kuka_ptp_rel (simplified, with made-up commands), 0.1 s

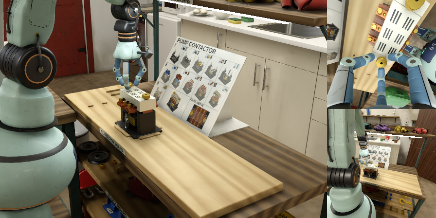R joints -15 4 130 -3 39 -157, 321 87 171, 0 0 -100, -100 9 0, 37, tips 0 -27 146, 23 13 146, -23 13 146. Torso joints 283. Base. Camera -238 -1069 589, 48 79 -37, 86 -52 0

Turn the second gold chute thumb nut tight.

PTP_REL {A1 0.01, A2 0.02, A3 -0.02, A4 0.01, A5 0.02, A6 -1.58}
